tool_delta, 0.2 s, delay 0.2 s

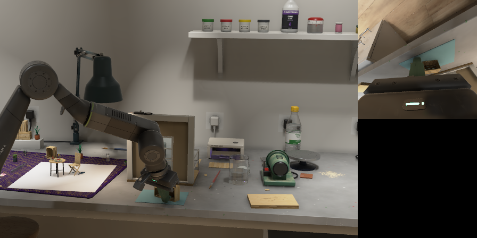R -38 604 1599, 18 87 46, -84 -11 53, 0. Base. Camera 624, 0 21 98, 100 -1 0

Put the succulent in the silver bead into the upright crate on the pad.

R499504501507508531500 B500500500
